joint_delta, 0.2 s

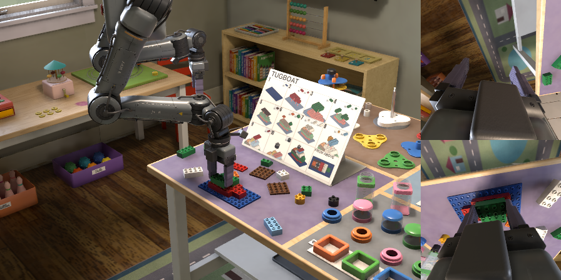R joints -33 -3 -5 118 49 -83 101, 216 -268 54, 0 0 -100, -53 85 0, 63. L joints -33 -2 9 131 19 -99 -27, 233 315 140, 0 0 -100, 0 -100 0, 94. Torso joints 624. Base. Camera -49 -1819 952, 14 89 -44, 99 -17 -3

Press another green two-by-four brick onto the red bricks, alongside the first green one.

R500499502500499500499490 B500500500
